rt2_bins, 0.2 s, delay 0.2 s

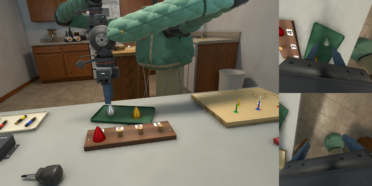R 634 97 1062, 0 0 -100, 0 -100 0, 110. L 814 401 870, 0 0 -100, -71 -70 0, 45. Camera 1148 907 1102, -66 -67 -35, -70 71 -5

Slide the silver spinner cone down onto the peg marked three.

0 128 128 128 128 128 128 0 128 128 128 128 128 128 150
